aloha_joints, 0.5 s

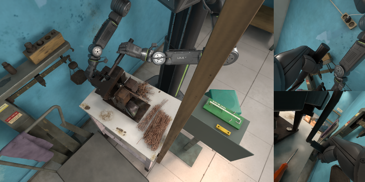R joints 13 13 -28 56 45 -24 -21, 488 -129 29, 0 18 -98, 94 35 7, 0, tips 11 45 100, 21 37 104, 2 40 106, -10 35 100, -23 40 92. L joints -23 24 -35 116 -42 15 59, 313 -32 293, 42 -74 -53, -49 31 -81, 0, tips 13 -40 100, 17 -47 103, 4 -42 103, -11 -46 102, -23 -65 91. Torso joints 945. Base. Camera 591 525 925, -27 -42 -87, -82 57 -2
[-0.401, 0.410, -0.606, 2.017, -0.726, 0.258, 1.035, 0.00, 0.013, -0.040, 0.100, 0.017, -0.047, 0.103, 0.004, -0.042, 0.103, -0.011, -0.046, 0.102, -0.023, -0.065, 0.091, 0.219, 0.228, -0.487, 0.976, 0.786, -0.418, -0.366, 0.00, 0.011, 0.045, 0.100, 0.021, 0.037, 0.104, 0.002, 0.040, 0.106, -0.010, 0.035, 0.100, -0.023, 0.040, 0.092, 0.945, 0.000, 0.000, 0.000]

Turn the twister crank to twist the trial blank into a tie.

[-0.368, 0.338, -0.531, 2.085, -0.511, 0.202, 1.231, 0.00, 0.013, -0.032, 0.103, 0.018, -0.052, 0.106, 0.003, -0.044, 0.105, -0.011, -0.044, 0.102, -0.023, -0.062, 0.091, 0.220, 0.236, -0.500, 0.977, 0.857, -0.422, -0.394, 0.05, 0.011, 0.028, 0.103, 0.021, 0.052, 0.104, 0.002, 0.051, 0.105, -0.011, 0.050, 0.102, -0.024, 0.054, 0.093, 0.945, 0.000, 0.000, 0.000]
